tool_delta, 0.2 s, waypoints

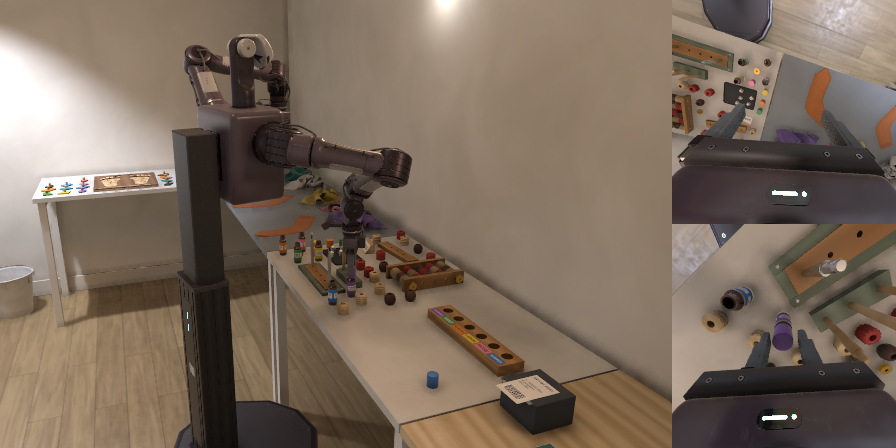R 50 709 1773, 0 100 0, 13 0 99, 39. L -224 365 2253, 0 100 0, -54 0 84, 110. Base. Camera 809, 0 30 95, 100 0 0

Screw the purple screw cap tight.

R500500500500500441461 L500500500 B500500500
